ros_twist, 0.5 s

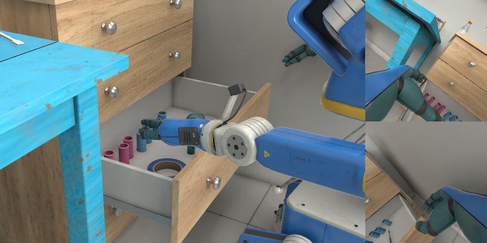R 385 -333 235, 52 72 -47, 67 -68 -30, 32, tips 15 23 124, 21 70 125, 4 71 125. L 355 338 280, 67 -69 -28, -69 -71 11, 96, tips 15 12 123, 21 -106 124, 4 -106 125. Base. Camera -146 1015 694, 52 -73 -44, -81 -59 3

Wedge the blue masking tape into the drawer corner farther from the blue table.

right_twist: {linear: {x: 0.000, y: -0.003, z: -0.002}, angular: {x: 0.01, y: 0.00, z: 0.00}}
right_gripper: {position: 0.033}
right_thumb: {thumb_x: 0.000, thumb_y: 0.000, thumb_z: 0.000}
right_index: {index_x: 0.000, index_y: 0.000, index_z: 0.000}
right_middle: {middle_x: 0.000, middle_y: 0.000, middle_z: 0.000}
left_twist: {linear: {x: 0.000, y: -0.003, z: 0.001}, angular: {x: 0.01, y: 0.00, z: 0.00}}
left_gripper: {position: 0.096}
left_thumb: {thumb_x: 0.000, thumb_y: 0.000, thumb_z: 0.000}
left_index: {index_x: 0.000, index_y: 0.000, index_z: 0.000}
left_middle: {middle_x: 0.000, middle_y: 0.000, middle_z: 0.000}
cmd_vel: {linear: {x: -0.027, y: 0.072}, angular: {z: 0.000}}
